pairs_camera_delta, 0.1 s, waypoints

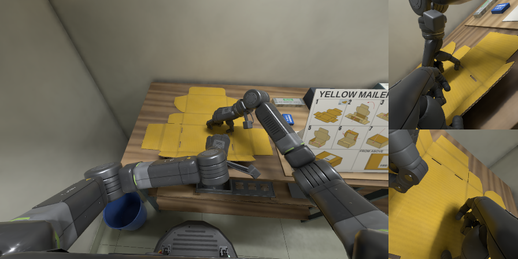R 114 4 730, 0 60 80, -97 -19 14, 39, tips 14 10 115, 14 85 116, 6 44 75, -10 40 66, -21 39 60. L 98 91 603, 6 46 89, -27 86 -43, 30, tips 16 -16 107, 16 -78 107, 6 -44 74, -10 -40 66, -22 -39 60. Base. Head 2 50. Camera 1402, 0 -62 -78

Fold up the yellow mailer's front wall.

R: position x=+0 y=+18 z=+12 rotation rx=-1.9 ry=+0.1 rz=+0.2 grip=-3 thumb thumb_x=+10 thumb_y=+2 thumb_z=+1 index index_x=+1 index_y=-1 index_z=+1 middle middle_x=+0 middle_y=+0 middle_z=+0 ring ring_x=+0 ring_y=+0 ring_z=+0 little little_x=+0 little_y=+0 little_z=+0 | L: position x=-4 y=-28 z=+12 rotation rx=+0.4 ry=-0.4 rz=-0.3 grip=-7 thumb thumb_x=-3 thumb_y=-6 thumb_z=-4 index index_x=+0 index_y=+1 index_z=+0 middle middle_x=+0 middle_y=+0 middle_z=+0 ring ring_x=+0 ring_y=+0 ring_z=+0 little little_x=+1 little_y=+0 little_z=+0 | base forward=+0 left=-1 turn_left=+0.0 | head pan=+0.5 tilt=-0.3
